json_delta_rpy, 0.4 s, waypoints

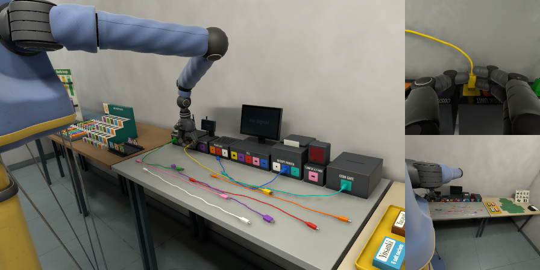R 762 -179 33, 5 6 -100, 17 98 6, 6, tips 0 -17 159, 15 9 160, -15 15 160. Base. Camera -368 -1119 570, 77 56 -31, 57 -82 -9

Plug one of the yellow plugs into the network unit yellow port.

{"arm": {"position": {"x": 11.9, "y": -2.1, "z": 0.6}, "rotation": {"roll": -0.2, "pitch": -0.6, "yaw": -0.2}, "grip": 0.00, "thumb": {"thumb_x": 0.0, "thumb_y": 20.8, "thumb_z": -13.0}, "index": {"index_x": 0.0, "index_y": -16.8, "index_z": -9.9}, "middle": {"middle_x": 0.0, "middle_y": -18.0, "middle_z": -9.9}}}
